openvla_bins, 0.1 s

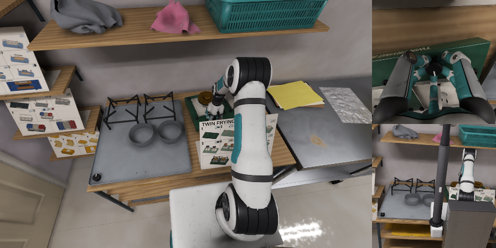R 181 -36 1045, 0 59 80, -67 -60 44, 29, tips 0 -23 146, 23 -8 145, 13 18 145, -14 18 146, -22 -7 146. Base. Camera 896, 0 -59 -81

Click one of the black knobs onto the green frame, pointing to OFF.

128 128 128 128 128 128 23 128 128 128 128 128 128 128 128 128 128 128 128 128 128 128 128 128 128
